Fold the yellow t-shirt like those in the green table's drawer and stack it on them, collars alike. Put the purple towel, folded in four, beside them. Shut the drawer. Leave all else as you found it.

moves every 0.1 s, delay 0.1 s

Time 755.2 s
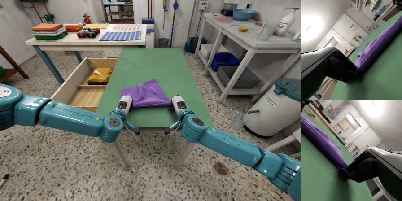C546 R530611353502582558488443581000t511539625i522550626m505552626e596590269 L472611353500582557486557419000t517462625i522447626m507451626e405550299 E500546

Rt504486500i499516501m500511500 Lt499512499i499487499m498484500
R501500499t504484500i499518500m500516500 Lt498515500i499484500m499480501
Rt503484500i500517499m500514499 Lt498515500i500486498m499486500
Rt500494500i500507499m500506500 Lt500506500i500494499m500494499
Rt500499500 Lt500501500i500500499
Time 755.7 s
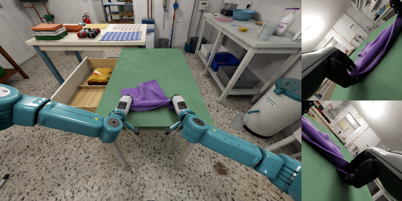C546 R530611352503582558489443581031t516524624i521569625m504570625e596590269 L472610353499582557486557419031t515476624i521430625m504430625e405549299 E500546

Ri500499500
hold
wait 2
R501497493 L499497493501500500500
R502493487 L498492487
R503486486498499501500 L496486485499501499500
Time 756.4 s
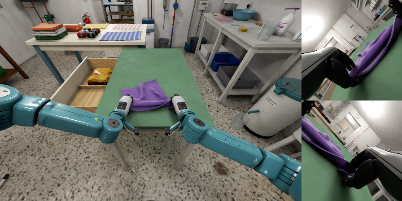C546 R530610350503582558488443581031t515524624i521569625m504570625e597590268 L472609351499582558486557419031t515476624i521431625m504430625e404549299 E500546

R504481488496498502500e512489503 L495481488496502499500i500500501e486483495
R506477496493497502500e513482509 L492477496493503498500e483475493
R507475504491496503500e512479513 L491475504491503497500e480471489
R507474511489496503500 L489476510489504497500
R506477516489497503500 L490479514489504497500
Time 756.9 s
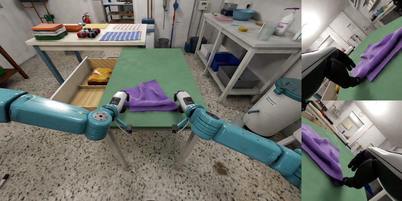C546 R533598347496588548486452587031t515524624i521569625m504570625e604581273 L468598348505588548484548414031t515476624i521431626m504430625e394537294 E500546

R505483522490498501500 L491484518490502499500
R503490526491499500500 L492490520491500501500
R501494528492500499500 L492494521492500501500
R501496529493500499500 L493496521493500501500e505486502
R501497529493500499500 L493496522493500501500e509485504
